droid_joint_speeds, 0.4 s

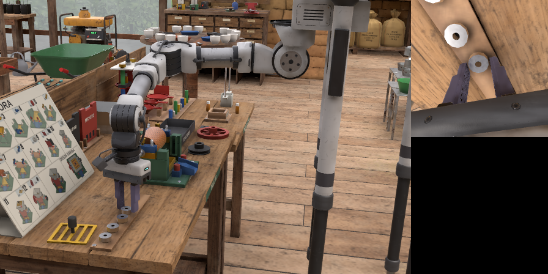R joints -5 90 -104 90 -90 76 20, 600 418 830, 0 1 -100, 96 -26 0, 31. Torso joints 668. Base. Camera 191 1586 1399, 17 -94 -30, -98 -19 2

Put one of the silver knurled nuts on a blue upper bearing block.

[0.01, 0.02, 0.02, 0.02, 0.02, 0.02, 0.00, 1.00, 0.000, 0.000, 0.000, 0.000]
